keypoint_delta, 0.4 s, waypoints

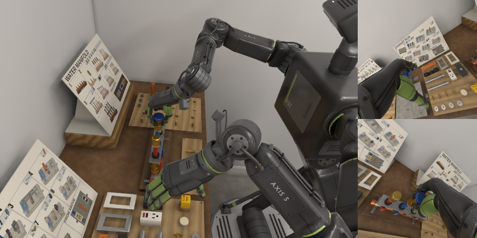R -26 592 692, -4 100 5, -98 -5 19, 15, tips 15 31 124, 24 59 125, 6 62 126, -10 43 56, -22 42 51. L 36 522 355, 0 100 0, 100 0 8, 96, tips 15 12 123, 21 -106 124, 4 -106 125, -13 -107 122, -28 -104 102. Base. Camera 1635, 5 64 77, 100 -8 0

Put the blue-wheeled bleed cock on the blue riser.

R500500502486499503514501497t501514496i498494498m500491497r500500500l501499501 L500500501500500499500500499 B499500500
